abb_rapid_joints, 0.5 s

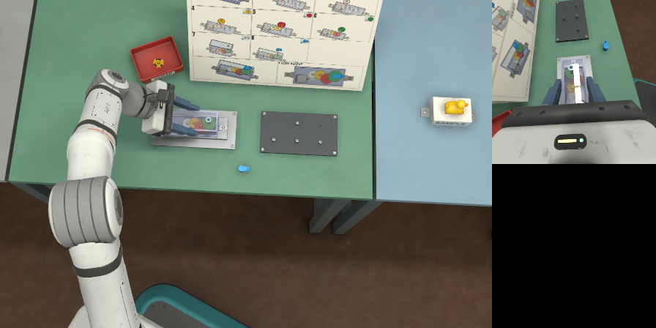R joints -36 43 91 -49 66 -50, 606 207 61, 31 -64 -71, -90 -43 0, 48. Torso joints 412. Camera 281 -100 1291, 23 12 -97, 48 -88 1
MoveAbsJ [-36.2,42.8,91.5,-49.5,66.3,-49.9], vmax, fine, tool0;
g_MoveTo 48.1;
Set_torso [412.4];

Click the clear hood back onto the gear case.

MoveAbsJ [-36.2,43.4,91.7,-49.7,65.8,-49.3], vmax, fine, tool0;
g_MoveTo 38.1;
